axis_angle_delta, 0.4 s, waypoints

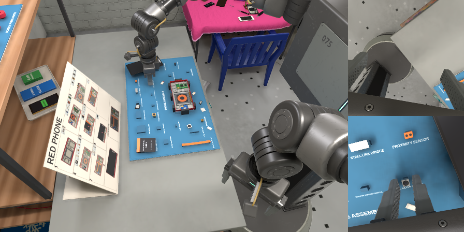R 541 -455 31, 1 0 -100, -8 -100 0, 20. L 401 189 245, 0 0 -100, 59 -81 0, 110. Base. Camera 623 349 836, -14 -58 -80, -97 23 0

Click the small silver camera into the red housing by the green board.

right position: 0.0 0.0 0.0; rotation: 0.00 0.10 0.99 0.2; gripper: 0.6
left position: 0.0 0.0 0.0; rotation: -0.42 0.21 -0.89 0.9
base: 0.0 0.0 0.0
